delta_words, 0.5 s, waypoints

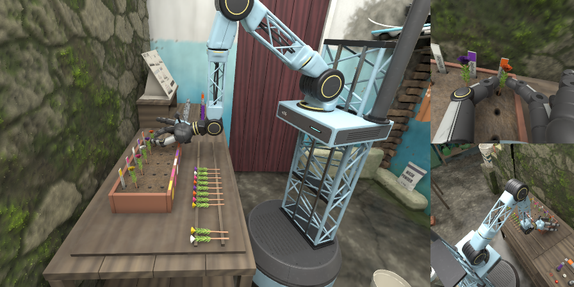R -255 430 897, -96 29 -1, -6 -16 98, 10, tips 0 -17 176, 30 119 162, 0 16 178, -30 116 164. Camera 553, 2 44 90, 100 -4 0

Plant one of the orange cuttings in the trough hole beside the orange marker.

R right 0 tipaway 0 open 4t500498500i500500500m500501500r500500500
